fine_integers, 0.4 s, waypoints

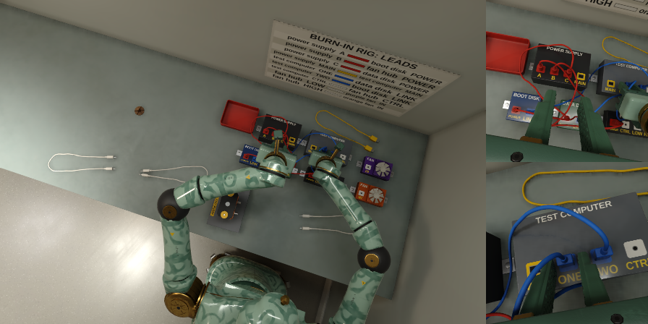R 750 -60 72, 59 0 -81, 2 -100 2, 26. L 653 118 270, 57 0 -82, 0 -100 0, 26. Base. Camera 386 154 1272, 18 6 -98, 34 -94 1
74959,-6022,7178,29790,392,9680,2588,65326,11758,27003,-29939,68,-9451,2606,0,0,0

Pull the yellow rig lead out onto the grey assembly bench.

74733,-5998,7479,29887,394,9601,2588,65217,12263,27100,-29937,70,-9470,2606,-19,-32,0
